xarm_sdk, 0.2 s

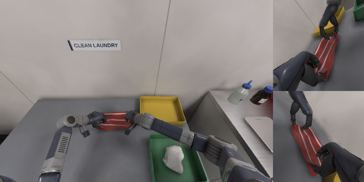R 502 44 35, 11 8 -99, 78 61 14, 28, tips 15 25 124, 21 69 125, 4 68 125, -13 69 122, -28 71 109. L 491 233 35, 10 -10 -99, -74 66 -14, 30, tips 15 -24 124, 21 -69 125, 4 -70 125, -13 -71 122, -28 -72 110. Base. Head 0 44. Camera 116 1 707, 72 0 -70, 0 -100 0
right.set_servo_cartesian([502.5, 43.9, 35.3, 172.0, 0.2, 127.8])
right.set_gripper_position(251)
right.move_thumb(15.1, 25.1, 124.2)
right.move_index(21.3, 68.5, 125.1)
right.move_middle(3.9, 68.4, 125.2)
right.move_ring(-12.7, 69.5, 121.7)
right.move_little(-28.0, 71.4, 109.2)
left.set_servo_cartesian([490.8, 232.8, 34.5, -171.9, -0.2, -132.0])
left.set_gripper_position(269)
left.move_thumb(14.5, -24.1, 124.3)
left.move_index(20.7, -69.2, 124.9)
left.move_middle(4.1, -69.8, 124.8)
left.move_ring(-12.6, -70.5, 121.7)
left.move_little(-27.8, -72.4, 109.6)
base.move(0.0, 0.0, 0.0)
head.move(-0.1, 43.9)

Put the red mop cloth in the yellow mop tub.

right.set_servo_cartesian([498.4, 41.4, 35.7, 172.0, 0.2, 127.7])
right.set_gripper_position(340)
right.move_thumb(15.1, 18.1, 124.2)
right.move_index(21.3, 75.5, 125.1)
right.move_middle(3.9, 75.4, 125.2)
right.move_ring(-12.7, 76.5, 121.7)
right.move_little(-28.0, 78.4, 109.3)
left.set_servo_cartesian([486.8, 234.3, 35.8, -171.9, -0.2, -132.0])
left.set_gripper_position(352)
left.move_thumb(14.5, -18.1, 124.3)
left.move_index(20.7, -75.2, 124.9)
left.move_middle(4.1, -75.8, 124.8)
left.move_ring(-12.6, -76.5, 121.7)
left.move_little(-27.8, -78.4, 109.6)
